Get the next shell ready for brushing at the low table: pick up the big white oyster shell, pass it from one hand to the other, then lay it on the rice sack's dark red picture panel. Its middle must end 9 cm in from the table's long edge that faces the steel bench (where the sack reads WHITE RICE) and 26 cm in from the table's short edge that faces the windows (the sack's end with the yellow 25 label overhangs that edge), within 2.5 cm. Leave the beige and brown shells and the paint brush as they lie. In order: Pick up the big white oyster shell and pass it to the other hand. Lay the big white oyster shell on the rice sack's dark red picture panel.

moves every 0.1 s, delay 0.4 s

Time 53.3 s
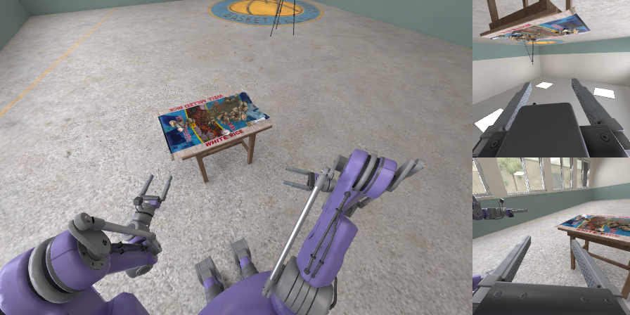C554 R557667343405507531532522592080e578585298 L413666341507507599400504507080e432578251

hold
R500502500 L500502500
R500507500e500507500 L500508500e500507500
R500514500e499514501 L500515500e500514501
R500521500e499520502 L500521500e500520501
R500522500e500521503 L500521500e499521502
R500520500e498520501 L500520500e500519500
R500518500e498518501 L500518500e501517499
R500513500e497514500 L500513500e502513498
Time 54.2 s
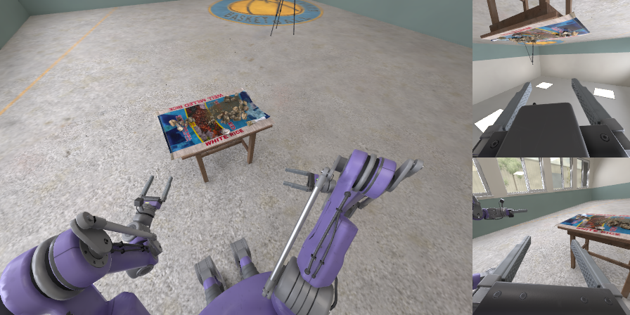C554 R557668343405507531532522592080e578585298 L413668340507507599400504507080e432579251

R500514501e497514500 L500514501e502513498
R500512500e492513497 L500512500
R500511500e496512499 L500512500e503511497
R500509500e491511496 L500510500
R500514500e495515500 L500513500e503513497
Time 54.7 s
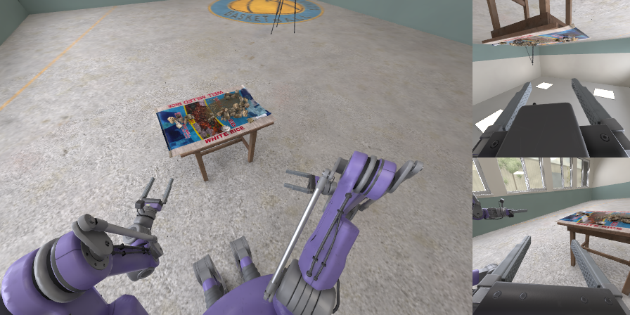C554 R558669341405507531532522592080e579587298 L414668339507507599400504507080e432580250

R500517500e496518501 L500517500e502516498
R500513500e497514501 L500513501e501513499
R500510500e497511500 L500510501e502510498
R500509500e496510499 L500508500e503508497
R500507500e496508499 L500507500e503507497
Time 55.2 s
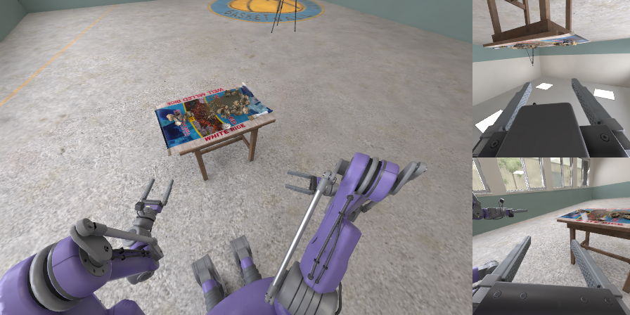C554 R559669339405507531532522592080e579586296 L415668337507507599400504507080e434578248

R500505500e491507496 L500505500
R500511500e494512499 L500511500e503511496
R500514500e496515500 L500514500e502514498
R500511500e497512500 L500511500e502511499
R500509500e497510500 L500509499e502509498
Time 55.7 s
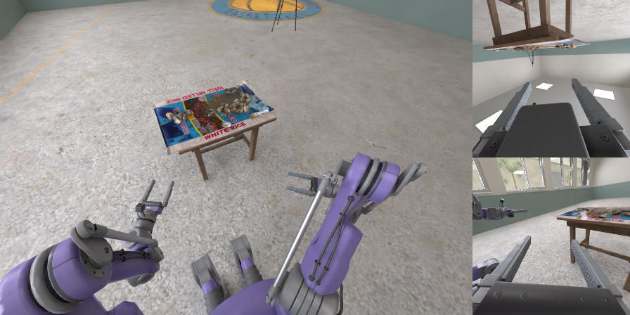C554 R560669338405507531532522592080e580587296 L416668336507507599400504507080e434579248

R500509500e497511500 L500509499e502509498
R500511500e496512500 L500511500e502511498
R500510499e497512500 L500510500e502510498
Re497506498 Le502505498
R500501500
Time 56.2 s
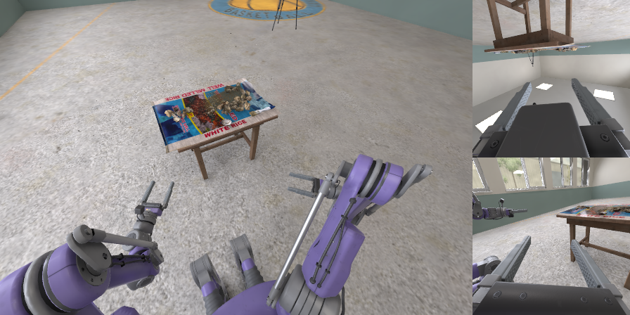C554 R561667336405507531532522592080e580585294 L417666333507507599400504507080e435577245

hold
L500501500
R500501500
R499500502 L501500501500500501500
R492500511499502498500 L504499506501502504500
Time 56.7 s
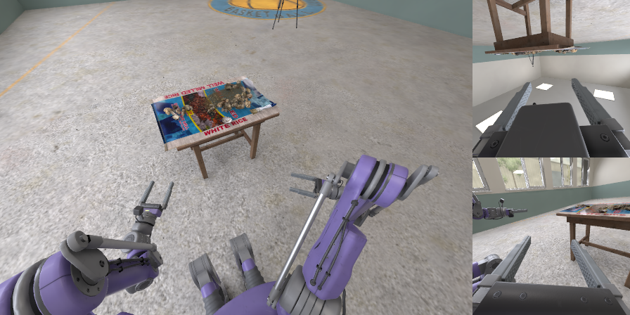C554 R562665334405507531532522592080e579584292 L418664332507507599400504507080e437575243

R484499522498503496500 L508498511503505508495
R478498532498504494500 L511497515504507511500
R475498538497506493500 L513496518505508513492
R473498541497507492500 L515496520505509515500
R471497543497507492500 L515497520505509515497
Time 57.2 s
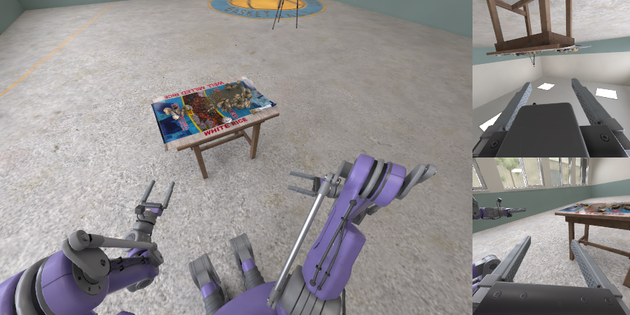C554 R559665337406509532534522592080e577583292 L419664333509506599400500509080e437575243

R471497544497507492500 L516496520506509515500
R471497544497507492500 L515496520506509516497
R471498543497507492500 L515497521505509516500
R471498543497507492500 L516497520505509515497
R472497544497508492500 L516497520505509515500
